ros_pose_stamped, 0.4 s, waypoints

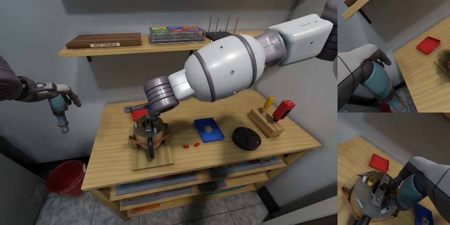R 626 -27 198, 5 -1 -100, 100 0 5, 10, tips 21 36 154, 24 79 155, 9 54 93. L 631 292 275, 0 0 -100, -100 0 0, 85, tips 22 14 152, 22 -129 153, 8 -55 93. Base. Head -10 42. Camera 202 -14 622, 73 -13 -67, -17 -99 0
right_pose: {position: {x: 0.6261, y: -0.0269, z: 0.1979}, orientation: {x: 0.708, y: 0.706, z: 0.014, w: 0.020}}
right_gripper: {position: 0.0101}
right_thumb: {thumb_x: 0.0215, thumb_y: 0.0361, thumb_z: 0.1536}
right_index: {index_x: 0.0239, index_y: 0.0792, index_z: 0.1555}
right_middle: {middle_x: 0.0088, middle_y: 0.0539, middle_z: 0.0930}
left_pose: {position: {x: 0.6306, y: 0.2924, z: 0.2754}, orientation: {x: -0.709, y: 0.705, z: -0.002, w: 0.000}}
left_gripper: {position: 0.0855}
left_thumb: {thumb_x: 0.0215, thumb_y: 0.0139, thumb_z: 0.1518}
left_index: {index_x: 0.0217, index_y: -0.1294, index_z: 0.1526}
left_middle: {middle_x: 0.0084, middle_y: -0.0546, middle_z: 0.0935}
base: {forward: 0.0000, left: 0.0000, turn_left: 0.000}
head: {pan: -0.173, tilt: 0.734}

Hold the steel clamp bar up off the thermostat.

right_pose: {position: {x: 0.6265, y: -0.0467, z: 0.2421}, orientation: {x: 0.708, y: 0.706, z: 0.012, w: 0.017}}
right_gripper: {position: 0.0102}
right_thumb: {thumb_x: 0.0217, thumb_y: 0.0359, thumb_z: 0.1535}
right_middle: {middle_x: 0.0088, middle_y: 0.0539, middle_z: 0.0931}
left_pose: {position: {x: 0.6279, y: 0.2201, z: 0.2652}, orientation: {x: -0.709, y: 0.705, z: -0.002, w: 0.000}}
left_gripper: {position: 0.0755}
left_thumb: {thumb_x: 0.0216, thumb_y: 0.0064, thumb_z: 0.1533}
left_index: {index_x: 0.0217, index_y: -0.1224, index_z: 0.1546}
left_middle: {middle_x: 0.0086, middle_y: -0.0547, middle_z: 0.0937}
base: {forward: 0.0001, left: 0.0001, turn_left: 0.000}
head: {pan: -0.176, tilt: 0.734}
